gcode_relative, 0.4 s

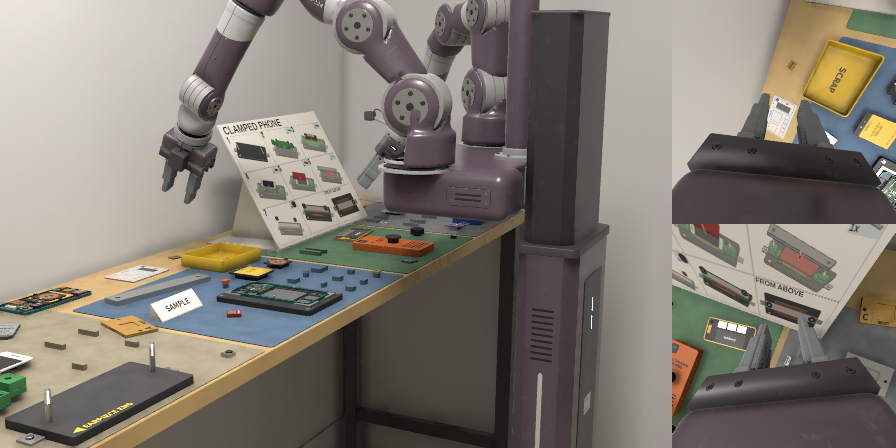R 439 -364 107, 53 31 -79, 50 -87 0, 39. L 555 207 159, 47 -27 -84, -88 -19 -43, 40. Base. Camera -573 1643 455, 47 -86 -20, -88 -48 0

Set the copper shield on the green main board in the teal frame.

T2 G91 G1 X39.2 Y-7.5 Z-13.6 A-8.3 B-5.5 C26.7 S40.2
